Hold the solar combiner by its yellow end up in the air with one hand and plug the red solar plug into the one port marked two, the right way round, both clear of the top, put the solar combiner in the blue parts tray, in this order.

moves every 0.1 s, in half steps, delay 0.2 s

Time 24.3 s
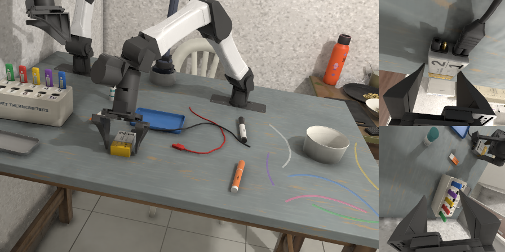C530 R417597509524590462544456422075 L467639441493582443600503492075

L498506496500502500460
L499506499500502500460
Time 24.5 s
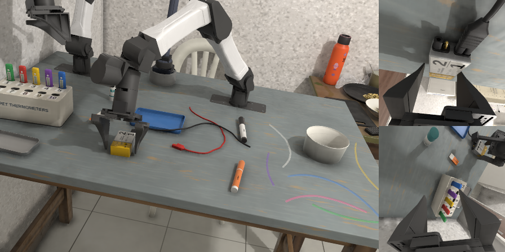C530 R417597509524590462544456422075 L467639440493582443600503492075

L497504497500502500460
L497504497500502500490
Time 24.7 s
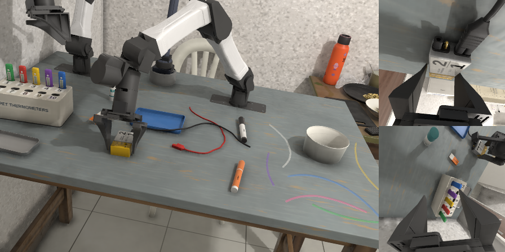C530 R417597509524590462544456422075 L467639440493582443600503492050

L497504497500502500490
L499504499500502500490
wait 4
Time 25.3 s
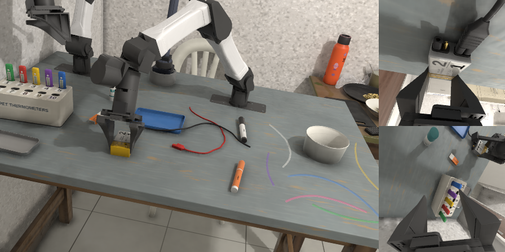C530 R417597509524590462544456422075 L467639440493582443600503492049

L500492500
L503480503501504499500
L500468506504510498500
L495462512507520495500
L488468519511538494500
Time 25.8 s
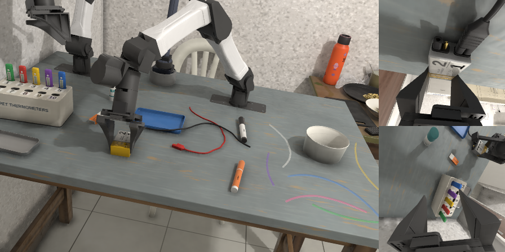C530 R417597509524590462544455422075 L467638440493582443600503491049

L483484525515556489500
L477496534516574488500
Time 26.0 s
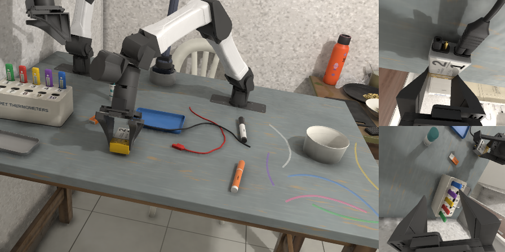C530 R417597509524590462544455422075 L466635440490582444599503486049

L471504538515586487500
L468510541514594488500
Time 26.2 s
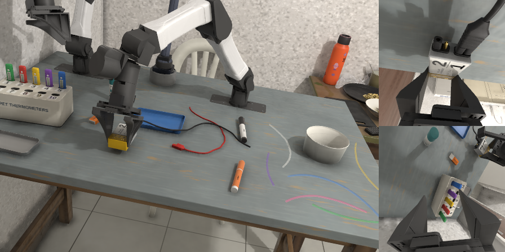C530 R417597509524590462544455422075 L464633442485584448596502474049

L465508538511596491500
L462504533506598497500
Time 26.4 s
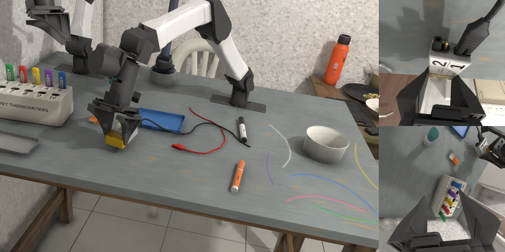C530 R417597509524590462544455422075 L462634444478586455590500456049

L457500529500600500500
L459498530496600504500
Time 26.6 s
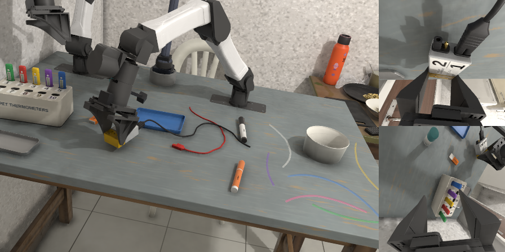C530 R417597509524590462544455422075 L459634446470587462579500438049

L459496530493600507500
L460498531491596510500
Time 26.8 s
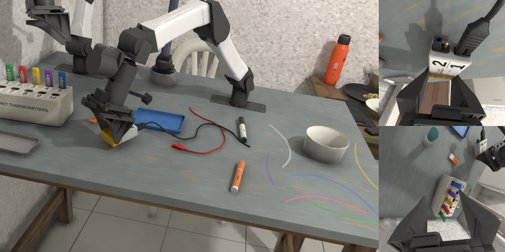C530 R417597509524590462544455422075 L457634448463588469563500423049

L463500529491588513500
L467510524492574512500
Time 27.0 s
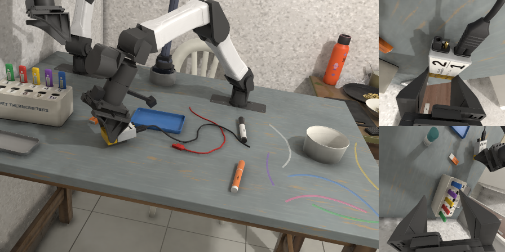C530 R417597509524590462544455422075 L455635450456587477546500411049

L472516515492558512500
L479524508
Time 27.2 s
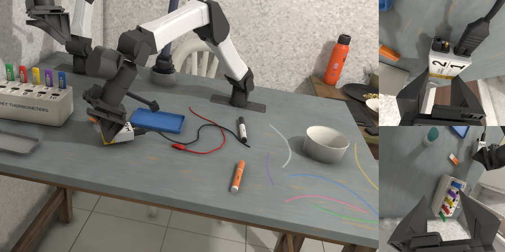C530 R417597509524590462544455422075 L454636452451586485529500404049

L485530505
L487526502
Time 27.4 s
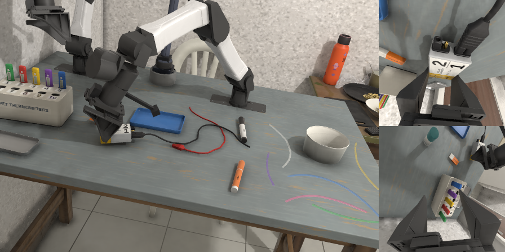C530 R417597509524590462544455422075 L453637454448585490518499402049

L487518496
hold
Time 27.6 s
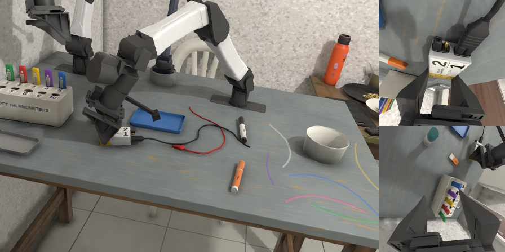C530 R417597509524590462544455422075 L452639454447584491514498401049

hold
hold
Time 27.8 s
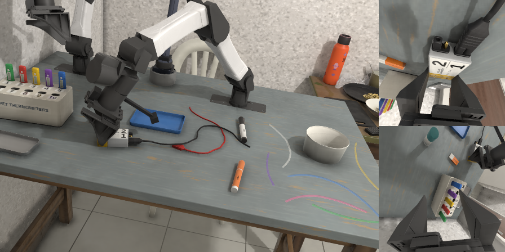C530 R417597509524590462544455422075 L451639453445583490513497401049

L500500500500500500500
hold
hold
hold
L500500500
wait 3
R506496503501496499500 L500500500500500500526
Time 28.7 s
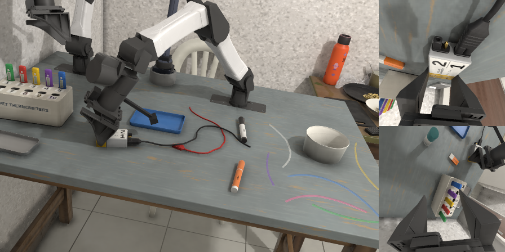C530 R417597509524590462544455422075 L451639453445583490513497401049

R508496497500488500500
R512492490497478500500
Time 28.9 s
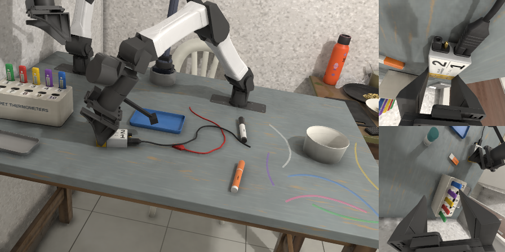C530 R417597509524590463544456422075 L451639453445583490513497401062

R519488477493458505500
R527482462489440506500
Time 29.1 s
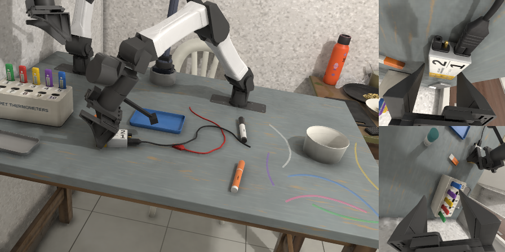C530 R417597508525590463546456423075 L451639453445583490513497401075

R533476452485424508500 L503488503501502499500
R537476447482416511500 L504474504
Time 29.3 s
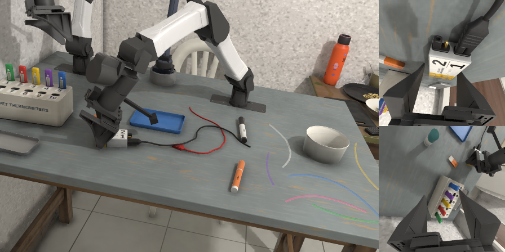C530 R419595506527589465555455429075 L451639453445583490513497401075

R537480447479410511500 L509452505501504499500
R537488447478406509500 L519436509501506499500
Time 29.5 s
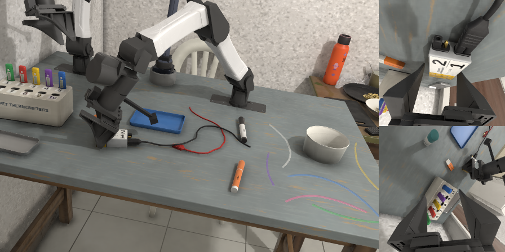C530 R421593501532589466568454442075 L451638453445583490513497401075

R537500442475406510500 L542428511501512496500
R538512437469404510500 L568432511502520491500
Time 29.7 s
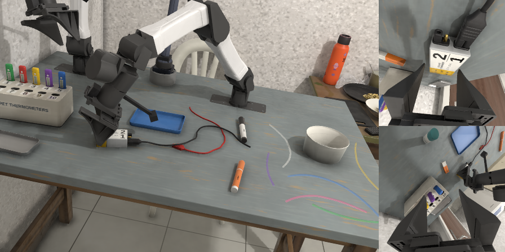C530 R424592496536588469579454460075 L451634452445583489513496401075

R538522435468404508500 L609448511505532483500
R537530436466404507500 L642464511506544478500
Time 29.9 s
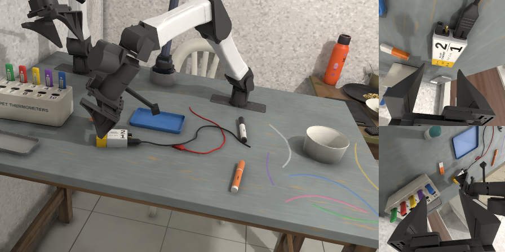C530 R427593491540587472587454481075 L454628452444582490511496401075

R536534440468404506500 L666476511508554480500
R536538446468404503500 L680482513511560483500
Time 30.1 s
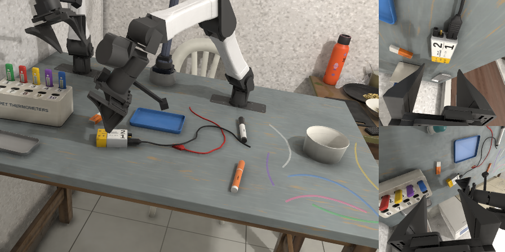C530 R430595486544587476590456503075 L462624451447584493505495400075

R537538447467404500500 L679482515511564491500
R539538446466404499500 L672478517511566500500
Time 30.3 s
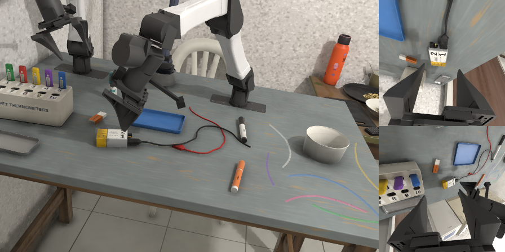C530 R432597481547586479587458525075 L475623450451587499495497400075

R539538443464406497500 L662474516510564509500
R540540442462406495500 L648472516509562517500
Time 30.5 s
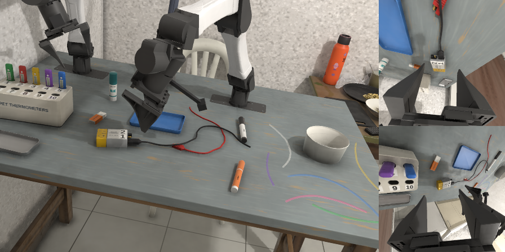C530 R435600477551585484580461546075 L489622449453588507483499401075

R540548436459406495500 L620474517509552519500
R540560433456406492500 L586480522509544519500
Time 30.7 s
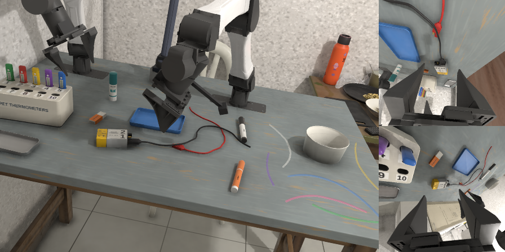C530 R438603472554583488568465565075 L501620448453587514472500404075

R539576430454406491500 L548484522
R538590432453408489500
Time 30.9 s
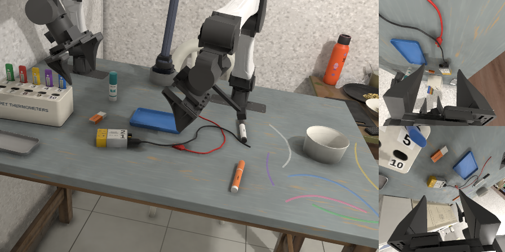C530 R441607467557582492553471580075 L510619448451585520463500407075

R538596432453410486500
R537594433451414485500
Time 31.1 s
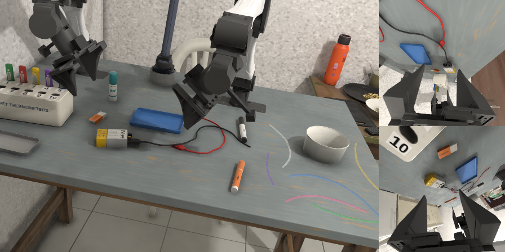C530 R443614463559581497534478591075 L513618449450583524457500410075

R534578442457428485500
R526558456464442486500
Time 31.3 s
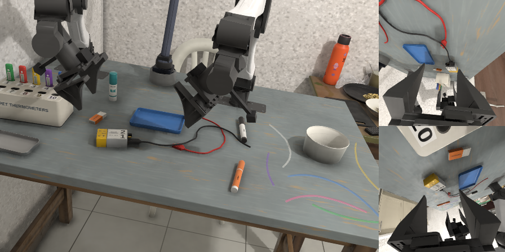C530 R445622459561579502515485598075 L513618450450583525455501411075

R520532472475460488500
R513514482
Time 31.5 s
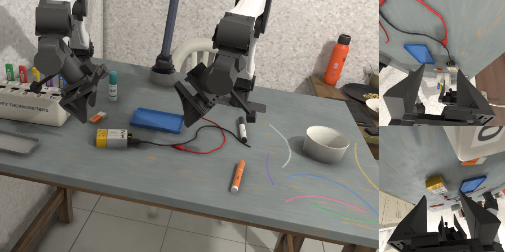C530 R447627455563578505500493600075 L513618450450583526455500411075

hold
hold
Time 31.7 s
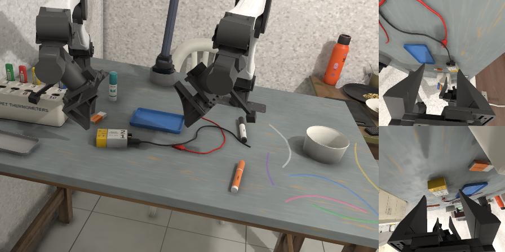C530 R448629453564577506492499600075 L513618450450583526455500411075

R511508502501498496500
R516518504504502496500
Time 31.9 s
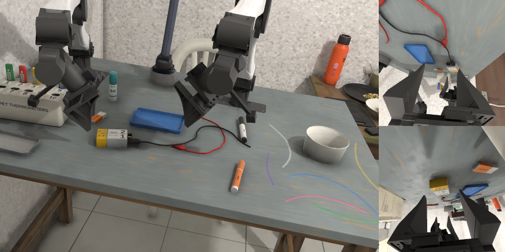C530 R448629453564576506490501600075 L513618450450583526455500411075

R528530502504500496500
R539538495503500494500
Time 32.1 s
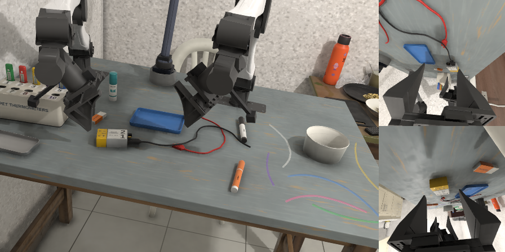C530 R449630453564576507490500599075 L513618450450583526455500411075

R546544488500498492500
R545546487
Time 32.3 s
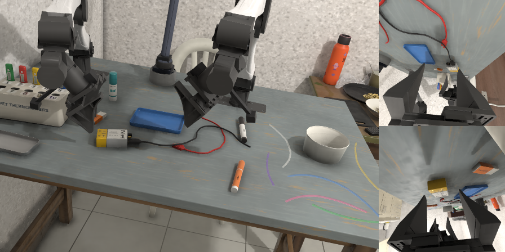C530 R451632454565576508489498599075 L513618450450583526455500411075

R536544487
R529540489
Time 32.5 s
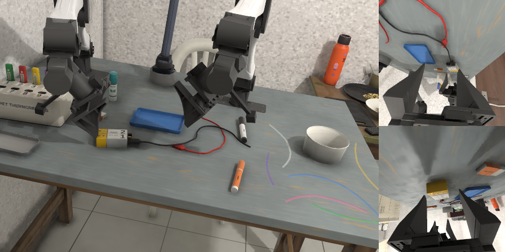C530 R454636454565575509488498599075 L513618450450583526455500411075

R521532489
R514524491
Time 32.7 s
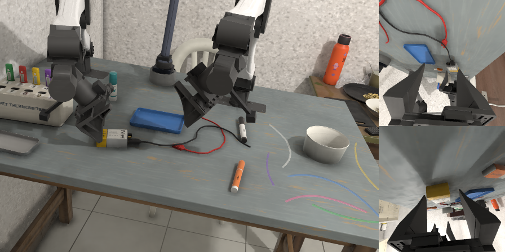C530 R456639453566575509488498599075 L513618450450583526455500411075

R510516493
hold
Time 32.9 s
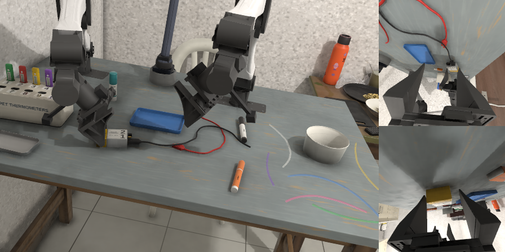C530 R457641453566575509488499599075 L513618450450583526455500411075

hold
hold
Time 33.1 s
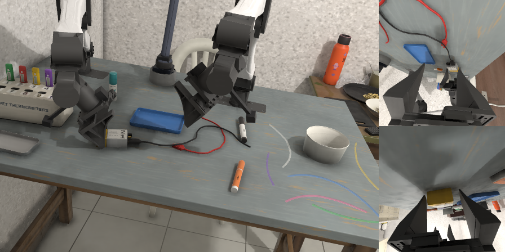C530 R457642453566575508488499599075 L513618450450583526455500411075

R506504497500500497460
R506504497500500497460
R506504497501500499460
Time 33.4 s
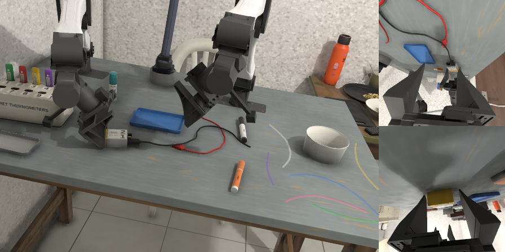C530 R457642453566574508488499599075 L513618450450583526455500411075

R506502497500500497460
R504502498501500499490
